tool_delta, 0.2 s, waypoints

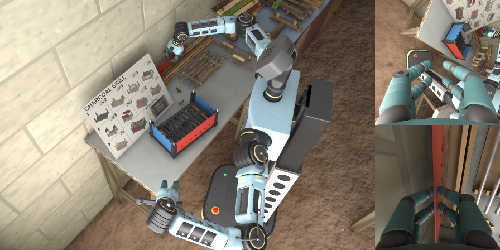R -47 1272 1304, -23 96 18, 76 29 -58, 0, tips 19 -7 129, 19 6 130, -19 6 130, -19 -7 130. L -28 1057 438, 7 77 64, 9 -64 76, 20, tips 19 18 131, 19 -18 131, -19 -18 131, -19 18 131. Base. Camera 2157, 2 83 56, 100 -3 0

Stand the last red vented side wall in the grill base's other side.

R500500491489500501500t500526482i500462467m500462467r500539467 L500500500500500500501i500500500m500500500r500500500 B500500500
